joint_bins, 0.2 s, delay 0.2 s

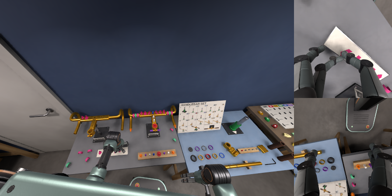R joints -40 14 128 12 -88 -85, 203 -270 944, -2 2 -100, -6 100 2, 126, tips 0 -75 146, 12 74 147, -12 74 147. L joints -10 1 88 1 -79 -41, 343 244 831, -3 -1 -100, -75 66 2, 16, tips 0 4 144, 12 -52 147, -12 -4 143. Torso joints 932. Base. Head 6 47. Camera 130 8 1693, 68 7 -73, 11 -99 0

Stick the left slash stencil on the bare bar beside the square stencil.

128 128 128 128 128 128 255 128 128 128 128 128 128 128 128 128 130 139 152 139 101 130 1 128 128 128 128 128 128 128 128 128 128 128 128 128 128 128
